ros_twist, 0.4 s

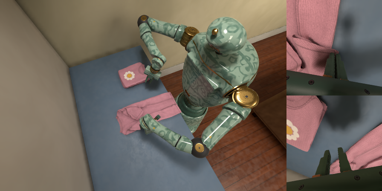R 393 -188 121, 35 0 -94, -66 71 -25, 19. L 532 99 16, -1 -10 -99, 8 99 -10, 2. Base. Camera 625 317 971, -16 -43 -89, -92 39 -2

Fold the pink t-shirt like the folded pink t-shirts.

right_twist: {linear: {x: 0.000, y: 0.000, z: 0.000}, angular: {x: 0.00, y: 0.00, z: 0.00}}
right_gripper: {position: 0.019}
left_twist: {linear: {x: 0.000, y: -0.002, z: 0.006}, angular: {x: 0.03, y: 0.01, z: 0.02}}
left_gripper: {position: 0.000}
cmd_vel: {linear: {x: 0.000, y: 0.000}, angular: {z: 0.000}}
